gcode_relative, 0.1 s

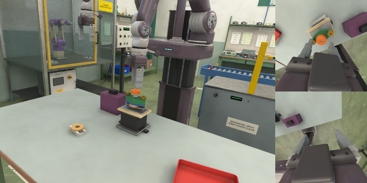R 324 -384 369, 0 -1 -100, 0 -100 1, 94. L 394 70 218, 0 0 -100, -57 -82 0, 56. Base. Camera 1004 556 438, -75 -59 -31, -63 77 7

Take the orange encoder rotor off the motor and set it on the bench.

G4 P0
